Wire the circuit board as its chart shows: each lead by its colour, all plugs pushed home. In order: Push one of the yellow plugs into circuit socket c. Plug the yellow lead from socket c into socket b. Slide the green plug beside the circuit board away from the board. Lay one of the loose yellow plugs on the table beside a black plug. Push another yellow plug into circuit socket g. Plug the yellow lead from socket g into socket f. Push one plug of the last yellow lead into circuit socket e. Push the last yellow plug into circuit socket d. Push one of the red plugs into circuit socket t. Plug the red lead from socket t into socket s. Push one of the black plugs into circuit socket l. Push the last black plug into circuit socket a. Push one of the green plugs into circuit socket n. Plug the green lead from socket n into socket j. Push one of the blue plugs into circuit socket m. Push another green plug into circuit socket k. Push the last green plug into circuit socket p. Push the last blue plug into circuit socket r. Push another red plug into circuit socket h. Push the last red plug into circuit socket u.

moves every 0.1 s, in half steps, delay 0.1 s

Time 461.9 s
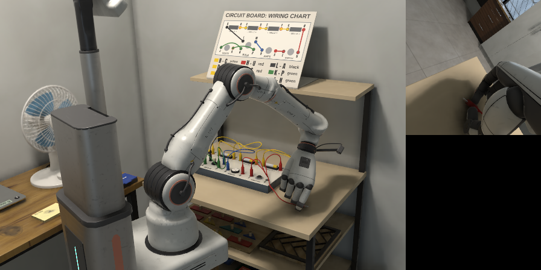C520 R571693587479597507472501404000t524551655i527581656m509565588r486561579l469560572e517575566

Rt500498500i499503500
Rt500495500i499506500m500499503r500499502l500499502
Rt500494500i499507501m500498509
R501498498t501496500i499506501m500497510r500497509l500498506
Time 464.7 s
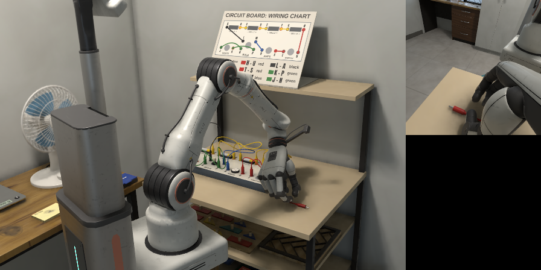C520 R570689589535590474440500420007t525546655i525588657m509562605r486557594l470555584e506573574

R522526490501508498500
R507522495
R501516498
R498512499
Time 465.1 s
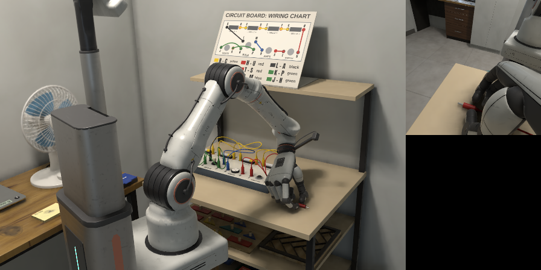C520 R573694587534590473437501422007t525546655i525588657m509562605r486557594l470555584e510576575

R500506497500500500500
R500504497i499500500
Rt499503501i500496501
hold
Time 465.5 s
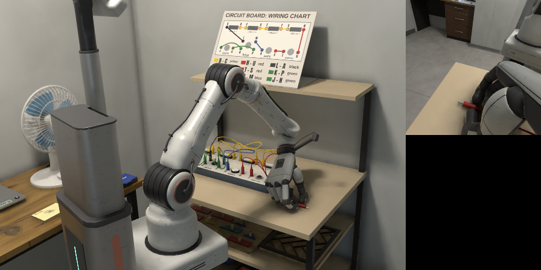C520 R573694588535590473437501422006t525547654i525586656m509562605r486557594l470555584e510576575

Rt499504500i500496500
Rt499503500i500495500
Rt499503500
Ri500496501
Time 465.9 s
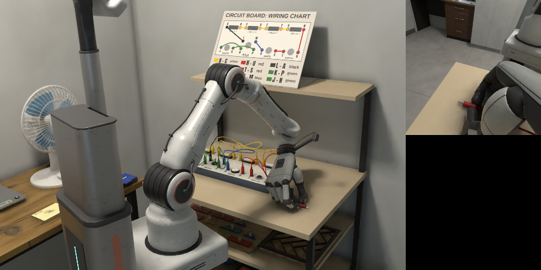C520 R573694588535590473437501422000t525550654i526581656m509562605r486557594l470555584e510576575

R498502496t499503500i500496500
R498496496t499500500i500499500
R500490497t500503498i501497498m500500497r500501497l500500498
R498482499t501505497i501495496m500499495r500500496l501500496
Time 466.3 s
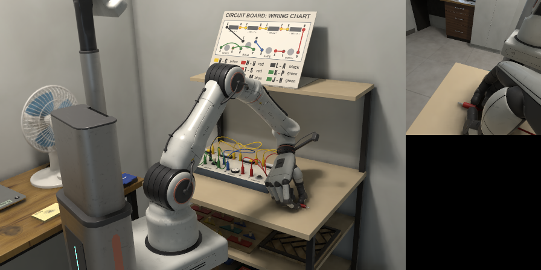C520 R573693587534590473437500422000t525551654i526579656m509562603r486557592l470555583e510576575

R498478499t500503498i500497498r500500496l501501496
R498476499t500502499i500497499m500500495r500500496l501501496
R501476498t500502500m500500495r500500496l501501496
R501474498r500501496l500501497
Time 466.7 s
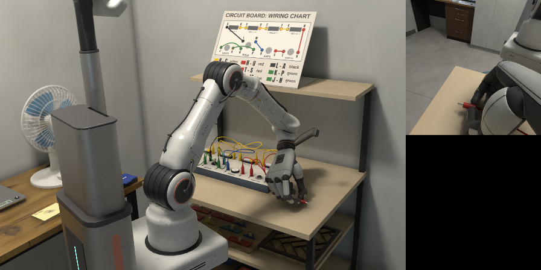C520 R573688587534590473437501422000t524551654i526578656m509562598r486557587l470557579e508574574

R498480499t501503499m500500496r500501496l500501497
R498490499
Rt501504499m500501497r499502498l500501498
hold
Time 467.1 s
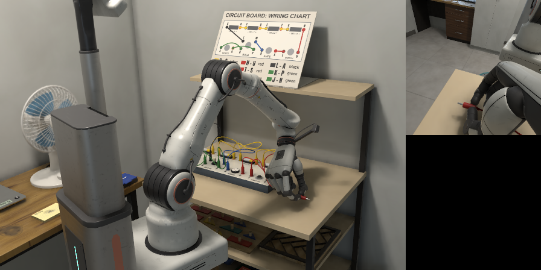C520 R573686588534590473437501422000t525551654i526578656m510562593r486558584l470558575e508573573

hold
R494478500517506504500r500501499
R490458505533514510500i501496498m500501499r500501498l500500499
R491444511541518514500t501505498i501495498m500501498
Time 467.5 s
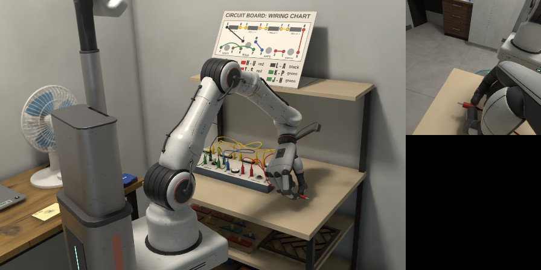C520 R572682589530594482433507426000t525552655i526578656m510563592r486560582l469558575e506569568

R493446520542520515500t501506498r500501498l500501498
R494448532541522517500t501507497i501494497m500500498r500501498
R496452541540524518500t501508497i501493497
R494464550538524520500t501508496i501492496
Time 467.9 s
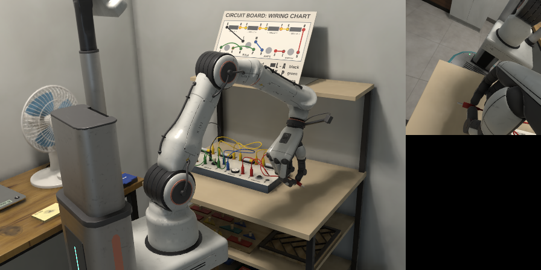C520 R570671597518598507421519442000t525552654i526578656m510563590r486561580l469559573e504564559

R489476556539524523500
R488484561539524523500t501509496i502491496
R488490561537522521500
R480496560539522523500
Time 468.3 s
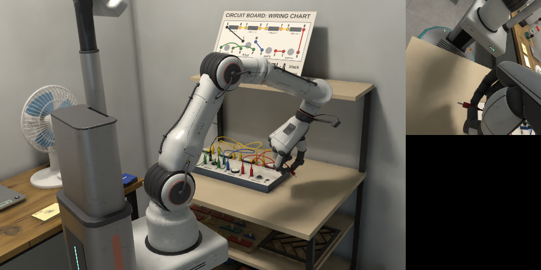C520 R567668611506595531409518462000t525552655i527578657m510563590r486561580l469559573e508566557

R476502556540522524500
R467510548541522522500
R455516540540522521500
R447516528536524520500
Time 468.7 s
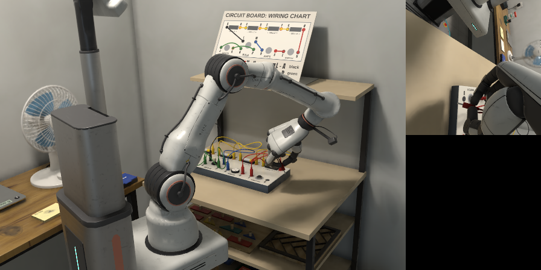C520 R559669623498583555402509482000t525552655i527578657m510563590r486561580l469559573e510566554

R445518521533522517500
R453522515525516514500
R464524511518510510500
R479514506
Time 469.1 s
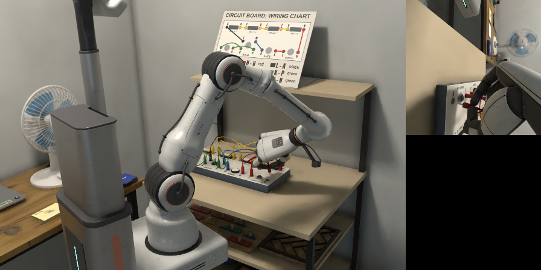C520 R550673629498572570400501496000t525552655i527578657m510563590r486561580l469559573e509564552

hold
hold
Rt500507497i500493497m500501499r499501499
R498500499t500504498i500495498
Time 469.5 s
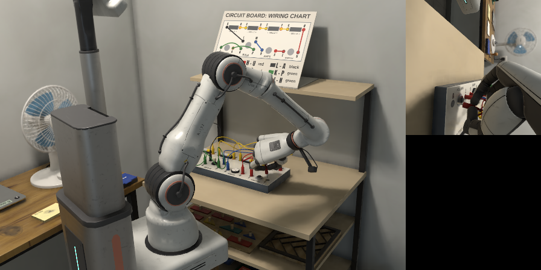C520 R549674629498571571400500496000t525552655i526577657m510564589r486561580l469559573e509564552

R501508498t500505498
R504516498m500500501
R502514501r500500501
R496508507
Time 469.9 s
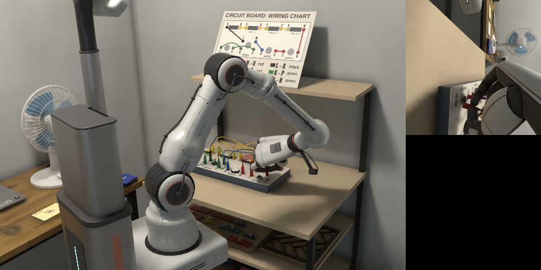C520 R549677629497571571400500496000t524552655i526578657m510564589r485561580l469559573e510565553

R492504509
R492504509501502498500
R498500499
R502496489
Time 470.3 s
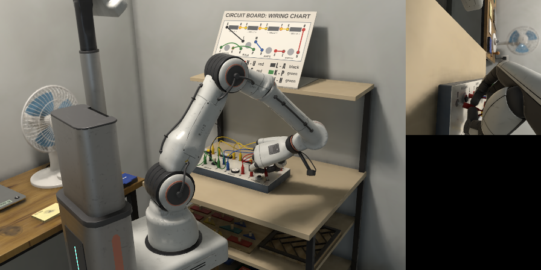C520 R549678631498570571400501497000t524552655i526578657m510564590r485561580l469559573e510565553

R503496484
R502498486
R502500486
R500502487
